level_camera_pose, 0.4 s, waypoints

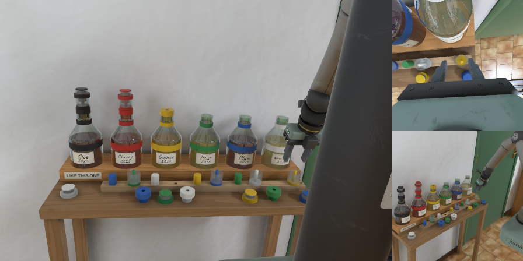R 331 375 804, -3 94 34, 100 0 10, 49. Base. Camera 1228, 2 35 94, 100 -6 0
R583594451497594534600500510049 B500500500

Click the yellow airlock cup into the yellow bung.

R585599451497594534600500510049
